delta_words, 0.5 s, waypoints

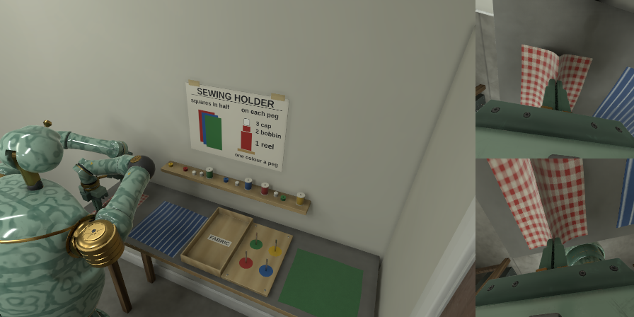R -593 881 986, 1 100 0, 90 -1 -43, 2. L -524 881 1137, 0 100 0, 91 0 -42, 2. Base. Camera 1749, 0 53 85, 100 -1 0

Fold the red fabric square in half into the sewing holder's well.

R up 50 tipaway 0 close 1 L up 50 tipaway 0 close 1 B500500500
